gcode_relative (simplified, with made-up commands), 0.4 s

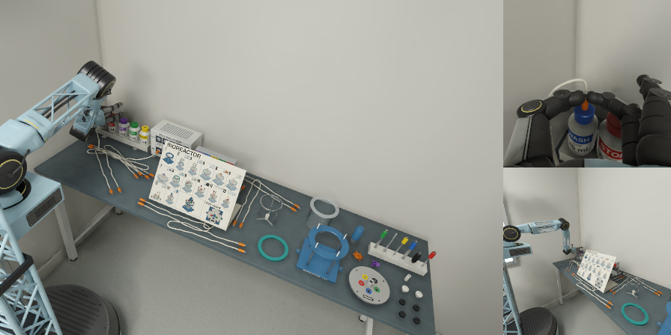R 938 295 965, 97 25 -4, 25 -97 3, 0, tips 0 -15 159, 30 95 176, 0 8 163, -30 95 175. Base. Camera -469 -833 2015, 77 12 -62, 28 -94 17

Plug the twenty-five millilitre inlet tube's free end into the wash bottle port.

G91 G1 X-1.0 Y1.4 Z19.9 A0.3 B-0.6 C0.1 S0.0
M100 (thumb) 0.0 -26.6 15.8
M100 (index) 0.0 22.5 -13.0
M100 (middle) 0.0 44.2 29.4
M100 (ring) 0.0 20.5 -10.9
M100 (base) 0.3 0.0 0.0
